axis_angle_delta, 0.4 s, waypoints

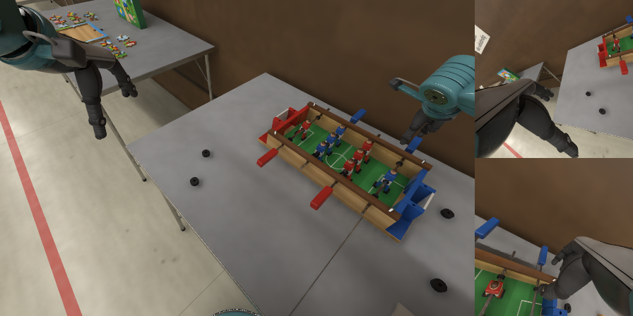R 599 -429 155, 2 0 -100, 48 -88 1, 30, tips 15 15 124, 15 77 125, 6 43 74. L 448 244 318, -3 0 -100, -100 0 3, 96, tips 15 12 123, 21 -106 124, 4 -106 125. Base. Camera 160 6 556, 63 5 -77, 8 -100 0

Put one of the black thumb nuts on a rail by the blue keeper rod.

right position: -8.9 -7.1 0.8; rotation: 0.02 0.05 -1.00 18.3; gripper: 2.1; thumb: 0.0 0.7 -0.1; index: 0.0 -0.8 -0.1; middle: 0.0 0.0 -0.2
left position: 0.0 0.0 0.0; rotation: 0.80 -0.56 0.21 0.1
